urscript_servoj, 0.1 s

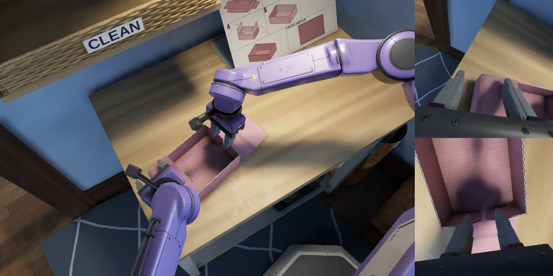R joints 113 10 58 72 102 81 -64, 569 -13 849, 1 11 -99, 100 2 2, 39. L joints 108 56 66 114 36 62 63, 605 200 874, 71 -9 -69, 2 -99 15, 64. Torso joints 616. Base. Camera 262 271 1618, 38 -29 -88, -68 -73 -5
servoj([1.9669, 0.1743, 1.0169, 1.2522, 1.7787, 1.4055, -1.1250]) # right
rq_move(150) # right
servoj([1.8827, 0.9791, 1.1579, 1.9945, 0.6339, 1.0748, 1.0933]) # left
rq_move(81) # left
set_torso([0.616])
set_base([0.000, 0.000, 0.0000])

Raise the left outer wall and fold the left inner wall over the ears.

servoj([1.9417, 0.1659, 1.0102, 1.2375, 1.7791, 1.3982, -1.1355]) # right
rq_move(145) # right
servoj([1.8474, 0.9248, 1.1382, 1.9698, 0.5853, 1.0758, 1.1302]) # left
set_torso([0.615])
